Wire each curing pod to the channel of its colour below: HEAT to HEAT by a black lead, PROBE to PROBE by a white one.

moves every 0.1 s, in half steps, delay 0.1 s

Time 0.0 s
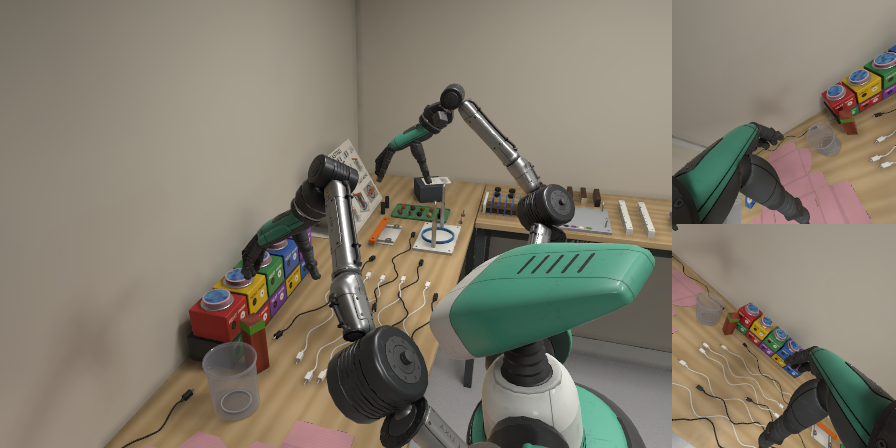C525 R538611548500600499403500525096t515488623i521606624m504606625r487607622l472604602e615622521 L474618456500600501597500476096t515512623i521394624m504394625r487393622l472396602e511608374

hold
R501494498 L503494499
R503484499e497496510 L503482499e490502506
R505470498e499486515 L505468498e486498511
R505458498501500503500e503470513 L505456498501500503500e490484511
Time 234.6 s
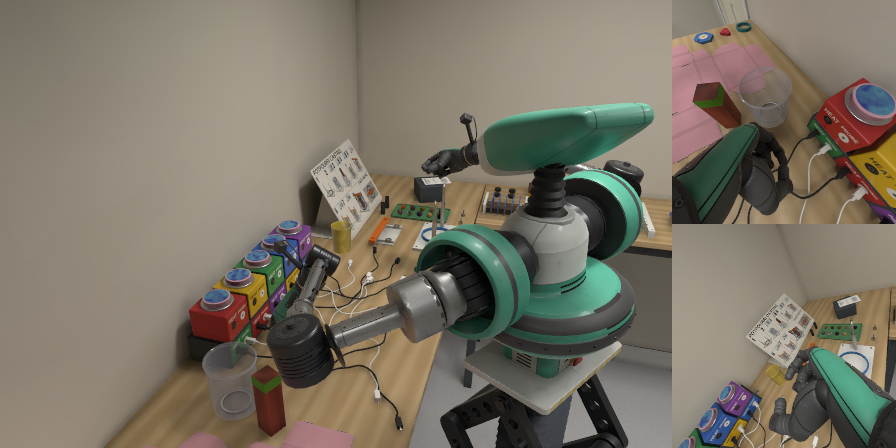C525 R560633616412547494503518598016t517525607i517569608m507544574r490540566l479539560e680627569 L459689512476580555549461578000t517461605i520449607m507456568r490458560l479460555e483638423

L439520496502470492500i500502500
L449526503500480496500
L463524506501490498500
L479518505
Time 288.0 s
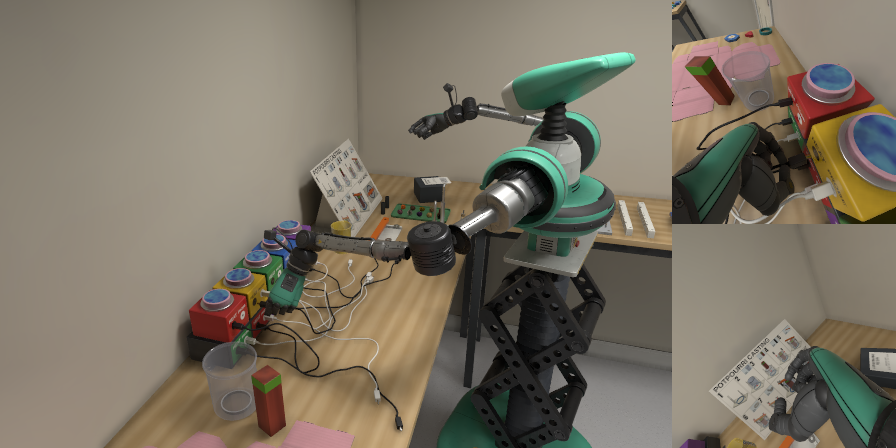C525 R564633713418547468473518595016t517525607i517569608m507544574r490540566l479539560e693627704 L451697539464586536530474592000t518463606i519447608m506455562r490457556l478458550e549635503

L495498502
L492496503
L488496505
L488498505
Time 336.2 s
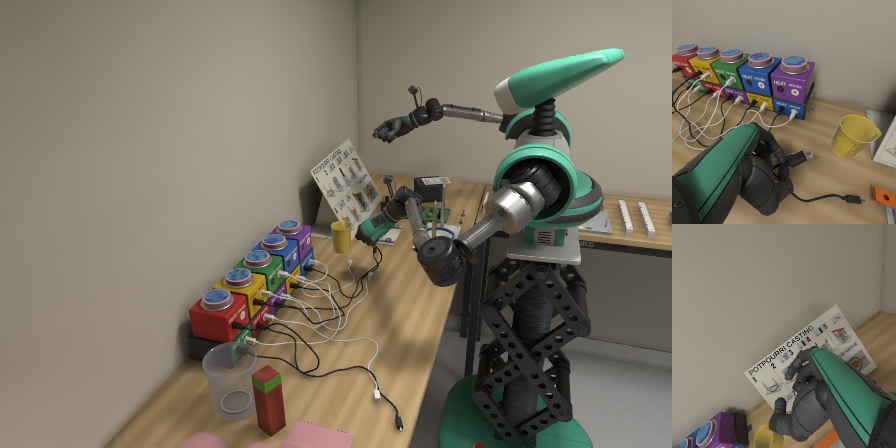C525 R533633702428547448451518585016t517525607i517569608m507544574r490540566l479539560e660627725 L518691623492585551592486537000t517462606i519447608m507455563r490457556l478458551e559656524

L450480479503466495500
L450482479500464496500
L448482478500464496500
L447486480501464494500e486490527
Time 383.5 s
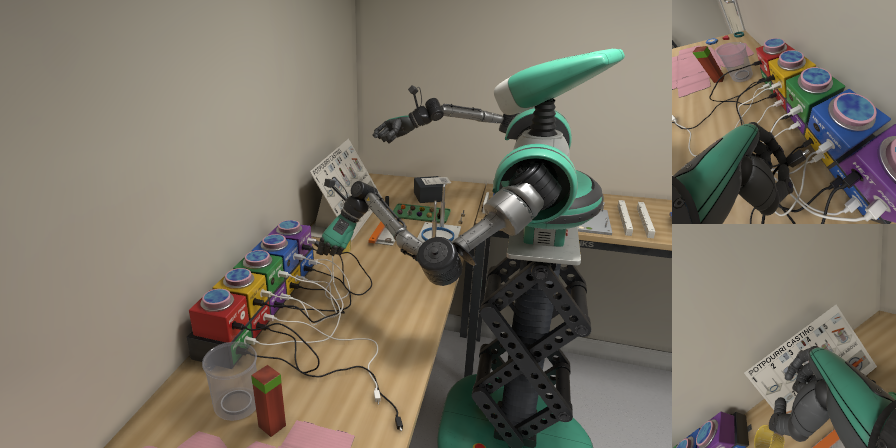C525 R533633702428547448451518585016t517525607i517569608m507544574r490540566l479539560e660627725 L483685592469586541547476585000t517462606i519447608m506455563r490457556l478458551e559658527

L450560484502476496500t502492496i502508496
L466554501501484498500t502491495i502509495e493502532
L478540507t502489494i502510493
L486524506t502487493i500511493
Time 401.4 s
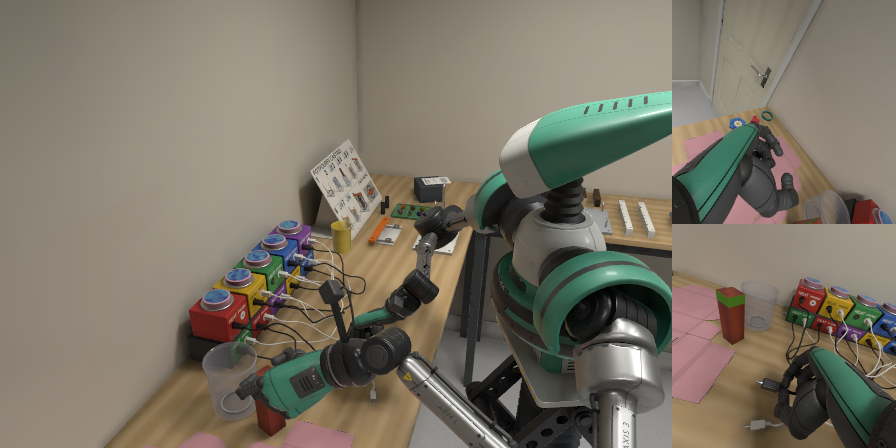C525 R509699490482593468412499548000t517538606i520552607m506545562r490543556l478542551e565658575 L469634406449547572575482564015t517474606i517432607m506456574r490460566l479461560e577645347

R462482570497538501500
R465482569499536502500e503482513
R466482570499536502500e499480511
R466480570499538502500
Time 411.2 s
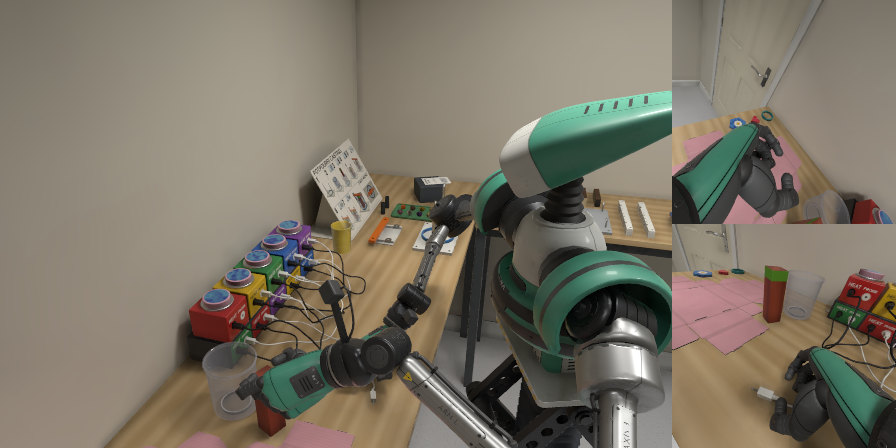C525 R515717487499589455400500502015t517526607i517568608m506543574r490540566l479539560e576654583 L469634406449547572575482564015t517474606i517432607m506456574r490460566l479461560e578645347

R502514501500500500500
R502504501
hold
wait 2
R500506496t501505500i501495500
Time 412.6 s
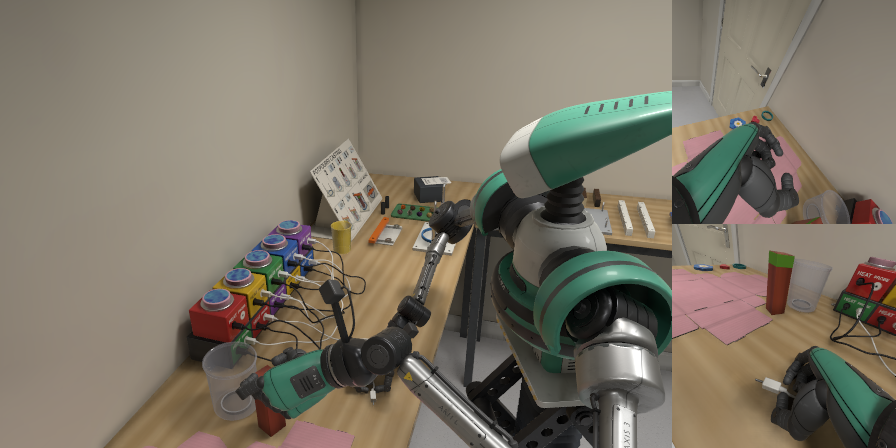C525 R516724485499589455400500502002t518534604i519558605m506543571r490540564l479539558e576658581 L469633406449547572575482564015t517474606i517432607m506456574r490460566l479461560e577645347

Ri499503503
Rt500500501i500499501m500500502r500500501l500500501
Rt500507497i501492496m500500497r500500497l500500498
Rt500511495i502488494l501500497
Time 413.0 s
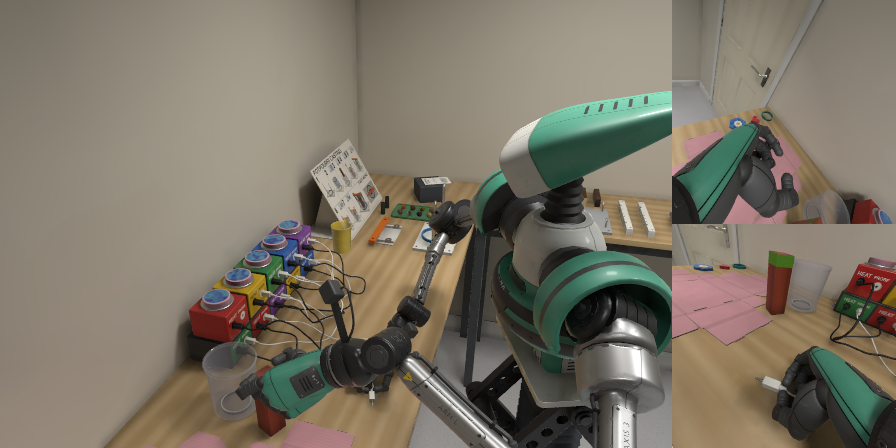C525 R515724485499589455400500502000t519536605i519556607m506543573r490540565l479539559e576658581 L469633406449547572575482564015t517474606i517432607m506456574r490460566l479461560e577645347

Rt500509496i501491496m500500497r500500497
Rt500507498i501493498m500500497r500500497l501501498
Rt501509497i502492497m500500497l500501498
Rt501511495i502490495m500500497r500500497l500500498
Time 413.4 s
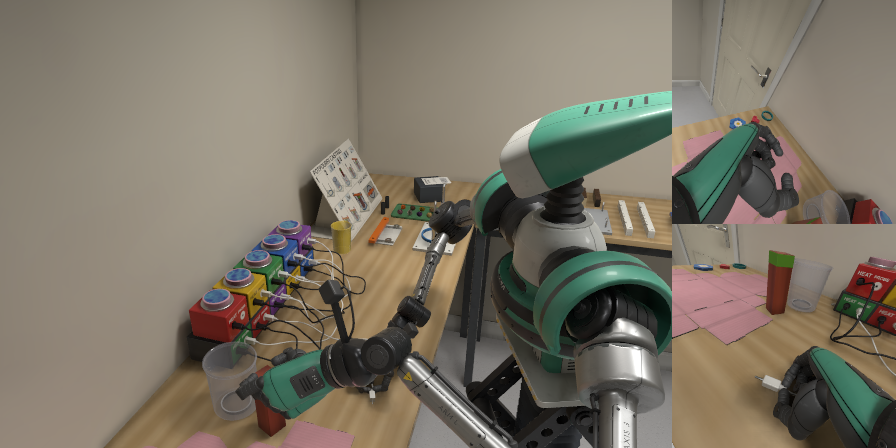C525 R515724485499589455400500502000t518538605i519553606m507543569r490540561l479540555e576658581 L469633406449547572575482564015t517474606i517432607m506456574r490460566l479461560e577645347

R500498500t501512494i502489494m500500497l500500498
R500482500500502500500m500500497r500501497l500501498
R499460502500504500500m500500497l500501498
R498444504498516499500
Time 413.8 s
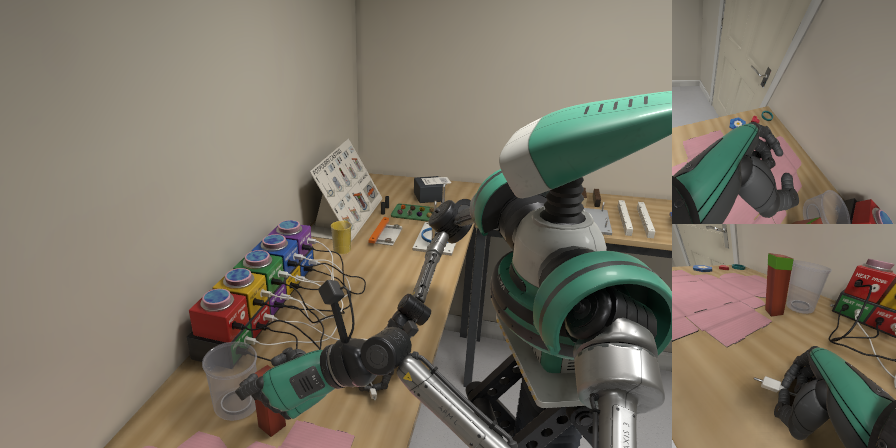C525 R515722486499589455400500503000t517538605i519553607m507543565r490541558l479541553e576658581 L469634406449547572575482564015t517474606i517432607m506456574r490460566l479461560e577645347

R495440504495530497500t502513493i502489493m500501498r499501499l500501498
R489440508495536497500
R483442511495538497500
R474448516495538497500m500501500r500502499
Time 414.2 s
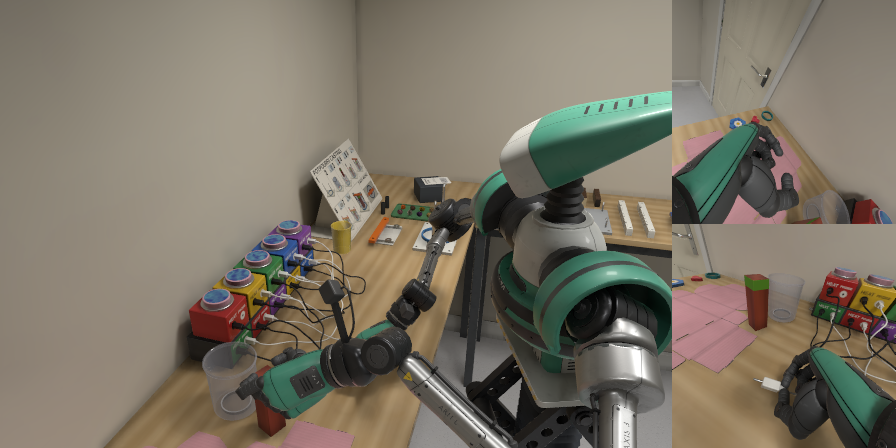C525 R513709487490588454403502524000t517538606i520553607m507544563r490542557l478542551e576657582 L469633406449547572575482564015t517474606i517432607m506456574r490460566l479461560e577645347

R468454519495536497500e479502489
R461460523495536497500
R458466526495538497500
R456472529495538497500
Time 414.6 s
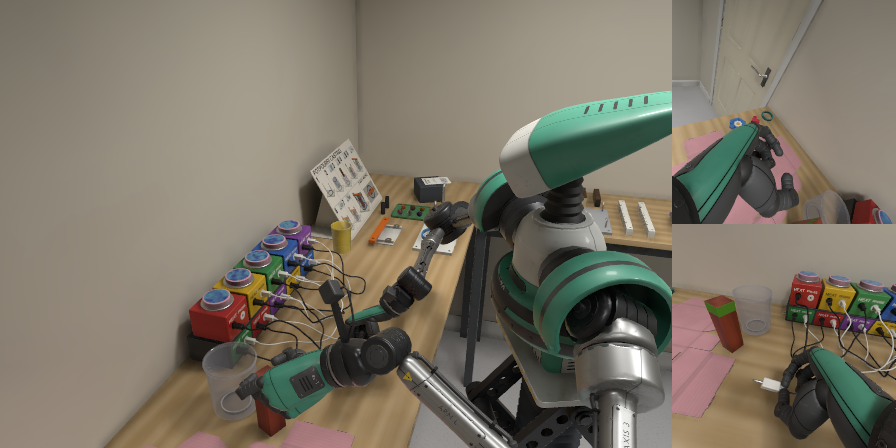C525 R505699491479586454414506550000t517538606i520553607m507545563r490543556l478542550e572657580 L469633406449547572575482564015t517474606i517432607m506456574r490460566l479461560e577645347

R454476528495536497500
R451480529495536497500
R451482529495536497500
R451482529495538497500e468506475
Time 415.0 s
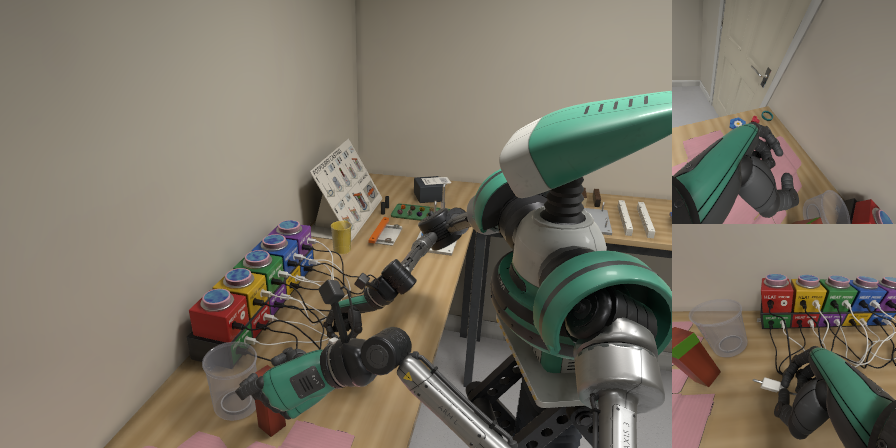C525 R495695498469585458431510571000t517538606i520553607m507545563r490543556l478542550e567660575 L469633406449547572575482564015t517474606i517432607m506456574r490460566l479461560e577645347

R452482527496538495500
R452482527496536495500
R451482529495536497500
R451482529495538497500
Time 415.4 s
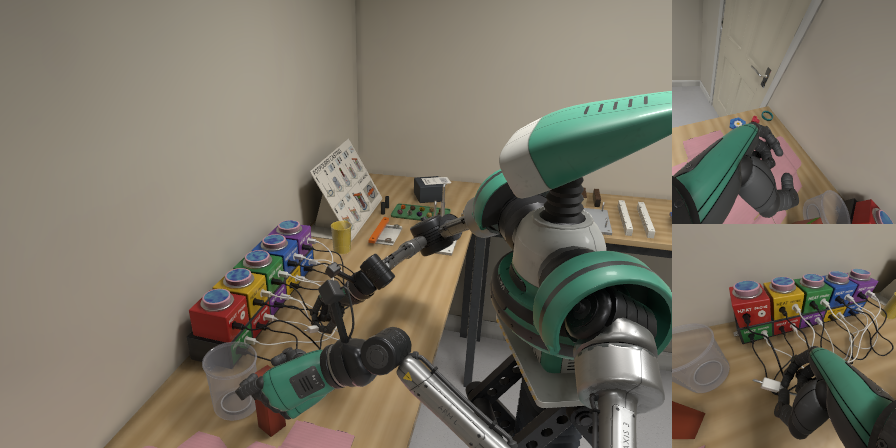C525 R484691504461585464453515587000t517538606i520553607m507545563r490543556l478542550e561662569 L469634406449547572575482564015t517474606i517432607m506456574r490460566l479461560e577645347

R451480529495538497500
R452482527496536498500
R450486528496536498500
R450492528495536497500e465492464
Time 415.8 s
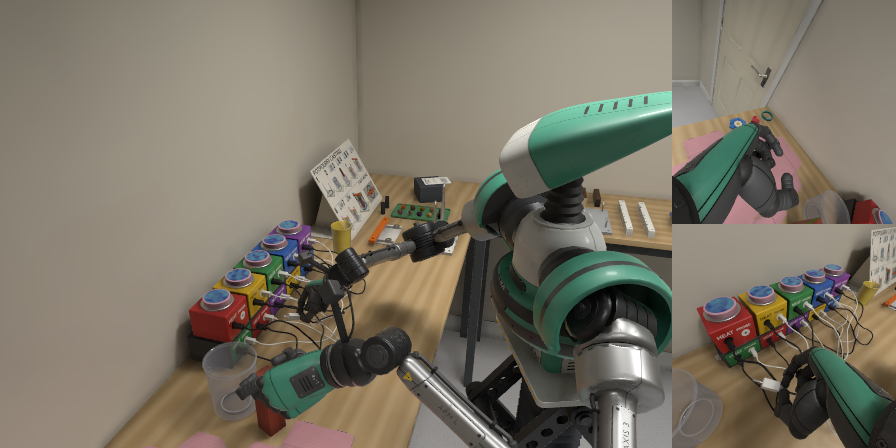C525 R473687510454585473479519596000t517538606i520553607m507545563r490543556l478542550e554663562 L469633406449547572575482564015t517474606i517432607m506456574r490460566l479461560e577645347

R450496528495538497500e463488463
R448504527495538497500
R449512526496536495500
R453522521496536498500
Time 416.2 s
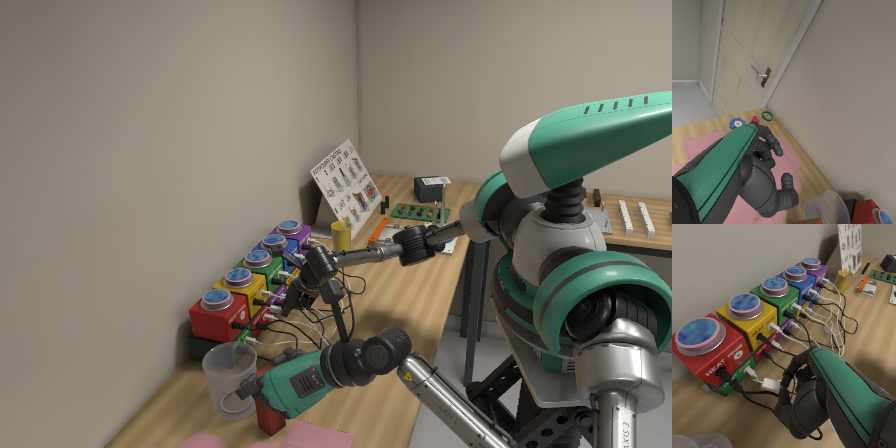C525 R461688517451585483507523597000t517538606i520553607m507545563r490543556l478542550e546661554 L469634406449547572575482564015t517474606i517432607m506456574r490460566l479461560e577645347

R457532518496536498500
R462540517496530498500
R470542511496522498500
R480534508
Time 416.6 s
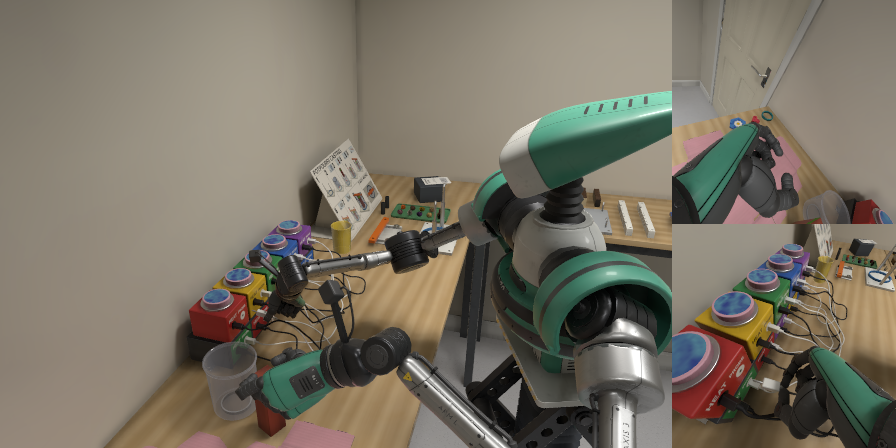C525 R452695521450586493531525592000t517538606i520553607m507545563r490543556l478542550e541660543 L469634406449547572575482564015t517474606i517432607m506456574r490460566l479461560e577645347

R488522505
R494512504
hold
hold
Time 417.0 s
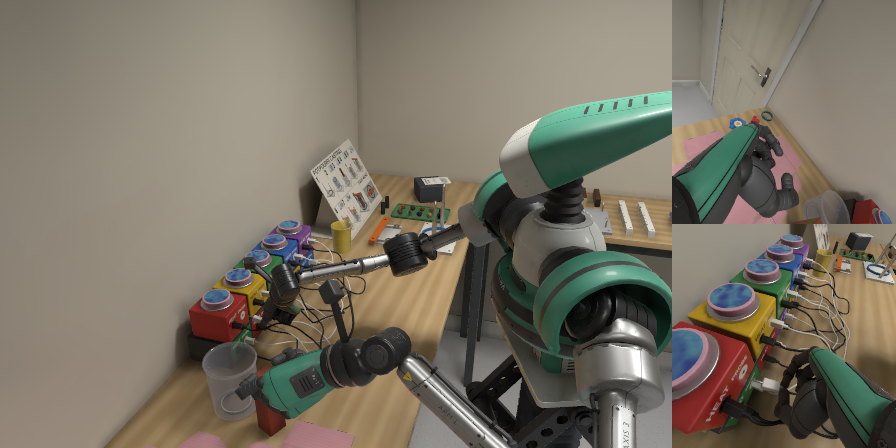C525 R449700522450586494533526591000t517538606i520553607m507545563r490543556l478542550e539659540 L469633407449547572575482564015t517474606i517432607m506456574r490460566l479461560e577645347

R502498501500502500500
hold
hold
hold
R496498500498504495500
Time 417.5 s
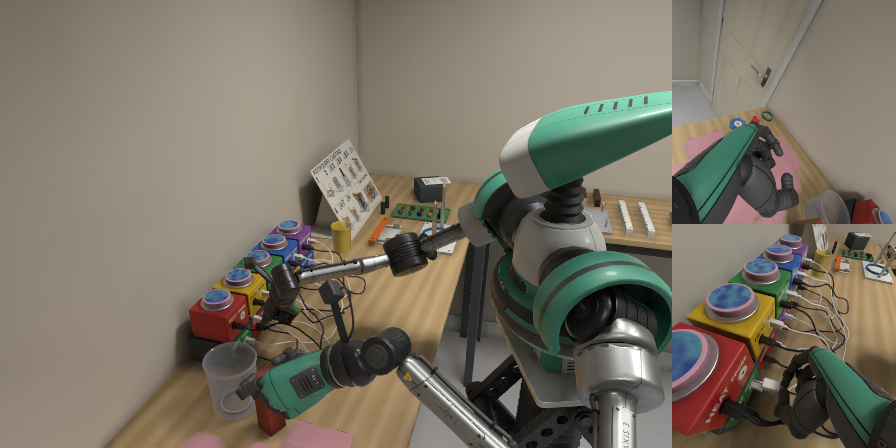C525 R450700522450586494534526591000t517538606i520553607m507545563r490543556l478542550e539659539 L469634406449547572575482564015t517474606i517432607m506456574r490460566l479461560e577645347

R493498501494510490500
R490498502493512487500
R492498503493512487500
R492496503493514487500
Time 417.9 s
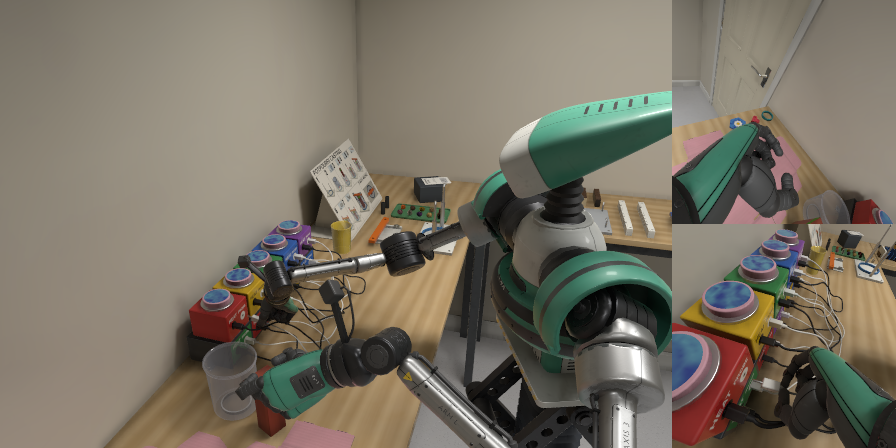C525 R448700522455589494541526587000t517538606i520553607m507545563r490543556l478542550e537656536 L469634406449547572575482564015t517474606i517432607m506456574r490460566l479461560e577645347

R492496503494512490500
R496498503496508494500
hold
hold
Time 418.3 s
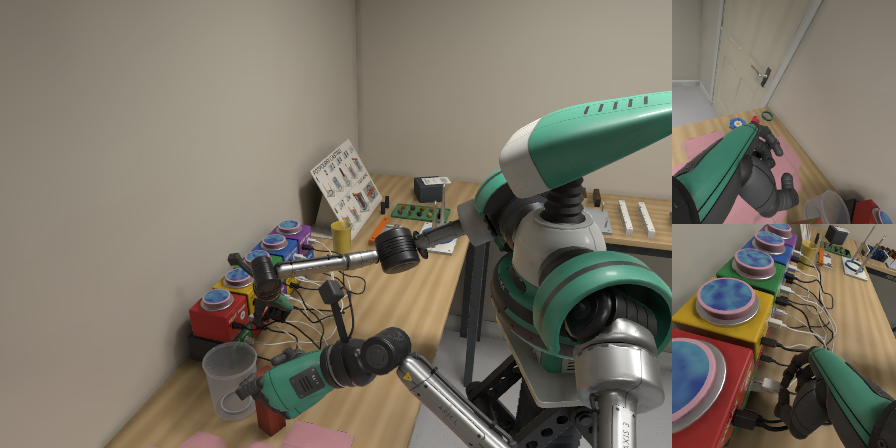C525 R447699523461592494550526583000t517538606i520553607m507545563r490543556l478542550e533651530 L469634406449547572575482564015t517474606i517432607m506456574r490460566l479461560e577645347

hold
hold
R496498503
R491498504
R488498505
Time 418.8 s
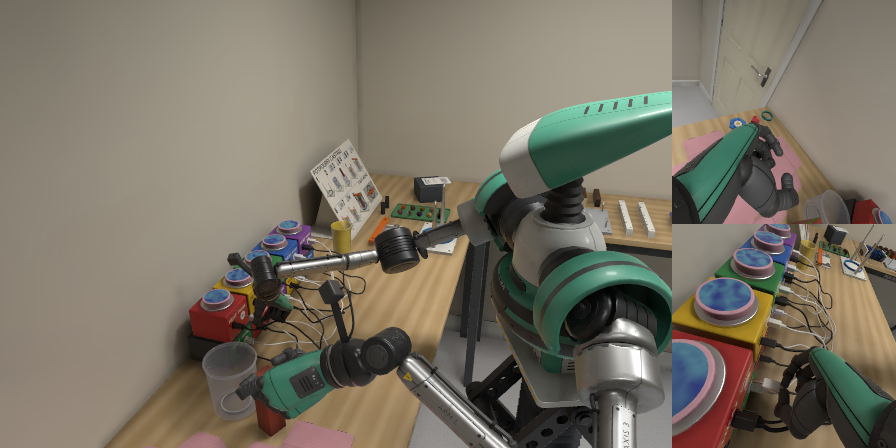C525 R447699523461592494550526582000t517538606i520553607m507545563r490543556l478542550e533651530 L469634406449547572575482564015t517474606i517432607m506456574r490460566l479461560e577645347

R491498504
R491492504
R489488503
R489488503
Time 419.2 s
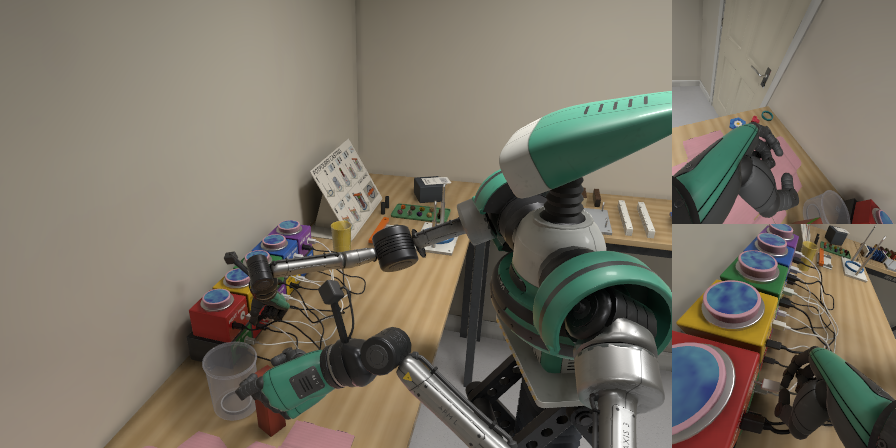C525 R445699524461592494550526582000t517538606i520553607m507545563r490543556l478542550e532648528 L469634406449547572575482564015t517474606i517432607m506456574r490460566l479461560e577645347

hold
R492498503
hold
hold
